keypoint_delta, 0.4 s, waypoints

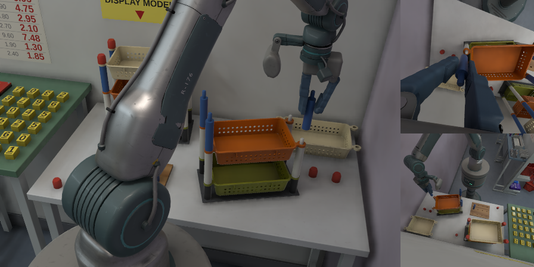R 268 568 894, 0 100 0, -98 0 20, 19. Base. Camera 849, 1 59 81, 100 -1 0

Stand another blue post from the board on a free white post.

R495515494490500502508501498
